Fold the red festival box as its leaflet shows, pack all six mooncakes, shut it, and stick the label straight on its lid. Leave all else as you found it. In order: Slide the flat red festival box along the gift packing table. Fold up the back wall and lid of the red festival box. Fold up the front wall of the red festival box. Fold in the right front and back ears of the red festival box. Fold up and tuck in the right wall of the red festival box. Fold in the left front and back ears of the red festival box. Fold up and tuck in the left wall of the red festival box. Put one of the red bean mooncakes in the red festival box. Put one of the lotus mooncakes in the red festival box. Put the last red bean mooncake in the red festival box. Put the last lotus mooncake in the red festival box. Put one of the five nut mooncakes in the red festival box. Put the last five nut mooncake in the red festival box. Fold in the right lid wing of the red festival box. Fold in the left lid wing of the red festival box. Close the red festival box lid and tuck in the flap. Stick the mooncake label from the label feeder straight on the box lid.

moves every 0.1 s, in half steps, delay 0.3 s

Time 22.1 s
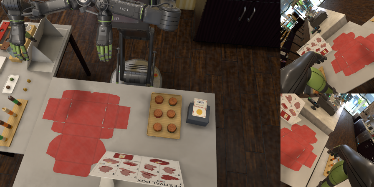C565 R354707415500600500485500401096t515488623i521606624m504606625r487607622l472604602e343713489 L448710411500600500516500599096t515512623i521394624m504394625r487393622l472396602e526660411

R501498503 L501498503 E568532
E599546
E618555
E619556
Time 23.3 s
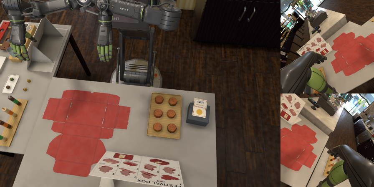C565 R354707415500600500485500401096t515488623i521606624m504606625r487607622l472604602e343713489 L449710411500600501516499599096t515512623i521394624m504394625r487393622l472396602e526660411

hold
R501498497
R494504485499500496500
R485516467495502493500e506522483
R474532446494504491500e511534468
R466550425496504489500e517542455
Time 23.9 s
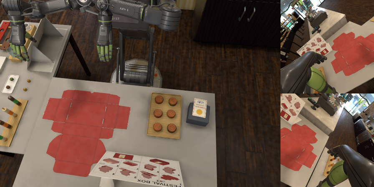C565 R354708414500600500485500401096t515488623i521606624m504606625r487607622l472604602e343713489 L449710411500600500516500599096t515512623i521394624m504394625r487393622l472396602e526660411

R463572411496506489500e524550446
R462596403499506492500e532556440
R470620400502506495500e540558437
R482638404506504498500e547558434
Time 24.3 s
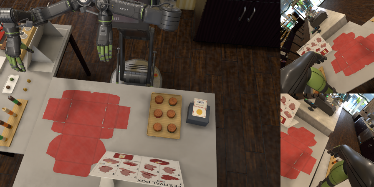C565 R347716400508600497482499402096t515488623i521606624m504606625r487607622l472604602e345719482 L448710411500600500516500599096t515512623i521394624m504394625r487393622l472396602e526660411

R496652413511502502500e552556437
R510652427514500508500e556552440
R523644444515496511500e557546448
R531630458515492511500e553536455
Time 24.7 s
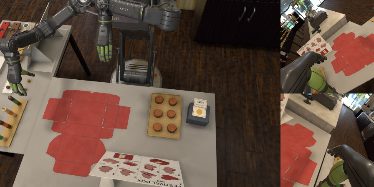C565 R341744379513599501479504402096t515488623i521606624m504606625r487607622l472604602e353731468 L448710411500600500516500599096t515512623i521394624m504394625r487393622l472396602e526660411

R531606471513492510500e544528465
R528576483510494509500e534520476
R519546493505496507500e522512485
R510518498
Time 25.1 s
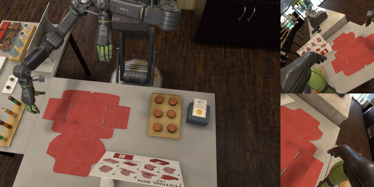C565 R346774368507599514482514403096t515488623i521606624m504606625r487607622l472604602e365740457 L449710411500600500516500599096t515512623i521394624m504394625r487393622l472396602e526660411

hold
R503496501500500500500
R503496501
Rt500501500i500499500m500499500r500499500l500499501 L504500499t500497501i500503501m500503500r500503500l500502501
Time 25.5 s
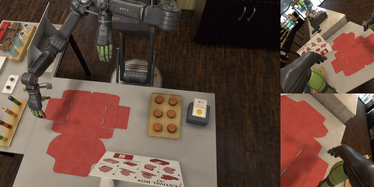C565 R348783366503599517484517403096t515488623i521606624m504606625r487607622l472604602e370743454 L449710411500600500516500599096t515512623i521394624m504394625r487393622l472396602e526660411

R504502500t500504501i500498501 L510520470517506500500t500494502m500502500
R504506499t500502501i500498501m500498500r500498500 L516548436537516501500t500498501i500502501m500502500
R502510495m500498500r500498500l500499501 L522568418538524504500t500496501i500504501m500502500r500503500l500502501
R502508493t500501501i500498501m500497500r500497500 L522576418528530506500t500486503i500509503m500505501r500506500l500504502
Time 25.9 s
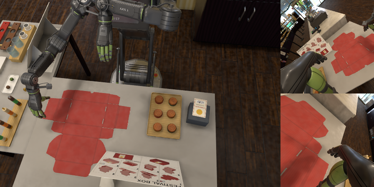C565 R348783366503598517484517403096t515489623i521605624m504606625r487606622l472604603e370743453 L449710411500600502517498599096t515511624i521396625m504395625r488395622l472397603e526660411

R502508495t500506502i500498501m500500501l500498501 L520582430514538508500t500496500i500502500m500505500r500505500l500501501
R500508500t500502500i500499500m500498500r500498500l500498501 L515584440499542509500m500504500r500505500l500502501
R500508500t500504501r500498500 L513588446489540511500t500504498i500499498m500504499l501500500e541568495
R501508497t500512502i500496501m500495500r500497500l500499500 L511588446487534510500t500499499i500502499m500505500r500504500l500501501e536562499
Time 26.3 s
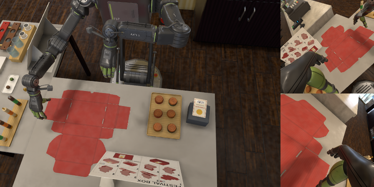C565 R349785365503598517484518403096t515491624i521602625m504603625r488603622l472601604e371743452 L453726394501597526535475590084t515501626i521404627m504399626r488400622l472400605e537677404

R502508495t500501500i500501499m500497500l500501500 L510588443488522507500t500497500i500504500l500504502e516558498
R502508495t500499499m500496500r500497500l499500500 L506588440489508504500t500493501r500503500l500506503
R502508495i500504498l499501500 L503588437492494501500t500482501i500509501m500505500
R503510497t500500499i500504498m500497500r500497500l500499501 L501586437495484498500t500499500i500501500m500501500r500503500l500502501
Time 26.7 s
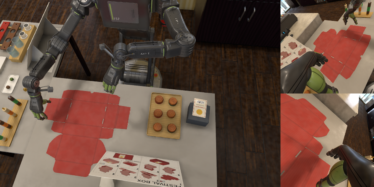C565 R348788364503598517484518403083t515500626i521596627m504600626r488600622l473597606e372743451 L455745382502598520560483578082t515502624i521404625m504405625r488405622l472401605e546692402

R501508497i500504498 L498582434497476497500t500491500i500505500m500504500r500502500
R501508497t500502500i500501498m500497500r500497500l501498501 L495582433498470494500t500505499i500498499m500501500r500502500l500502501
R501510497t500509501i500504499 L495584431500466494500t500494500i500503500m500503500e437538497
R503510497t500502500i500506498m500498500r500498500l500501500 L495582431500464494500t500504499i500499500m500501500r500502500l500502501e429534500
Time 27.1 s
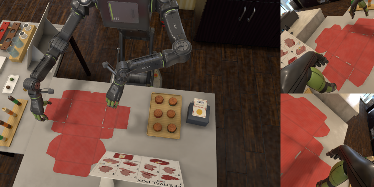C565 R348790363503598517484518403083t515498624i521595627m504597625r488597622l472597606e373742450 L455764368502599516555486582069t515492625i521409626m504408625r488408622l472406608e544703401

R503514497i500499499l500499501 L496580431498464494500t500497500i500503500m500502500
R501518497t500498499i500497499m500499500r500499500 L493576434498466494500t500504500i500501500r500502500
R502522499i500497500m500499500 L496574450499472496500t500503500
R503522501t500501500i500501500 L497564471499482498500
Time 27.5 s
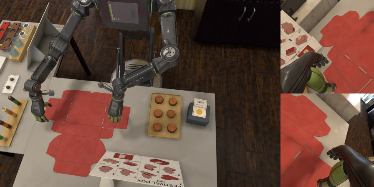C565 R348793361503598517484518403080t515502625i521600626m504594625r488594622l472596607e374743449 L454783353503599517533483593065t515491625i521411626m504411625r488410622l472409608e531712401

R503514503t500500501i500497500 L501538487497490499500
hold
L501498502
hold
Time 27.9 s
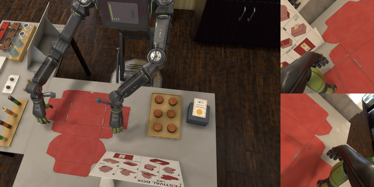C565 R348799361503598517484518403078t515501624i521596626m504593625r488594622l472595607e375743447 L454799343503598518517482597067t515494625i521412626m504412625r488411622l472409609e516721404

Rt500500499
hold
L501496504
R505492502 L504494505
hold
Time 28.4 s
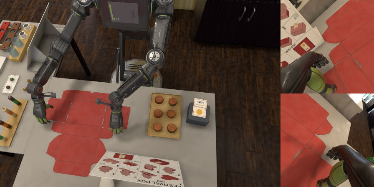C565 R348799361503598517484518403077t515501625i520593625m504593625r488594622l472595607e375743447 L453800343503599517515483597067t515494625i521412626m504412625r488411622l472409609e514723405

L503496503
hold
hold
hold
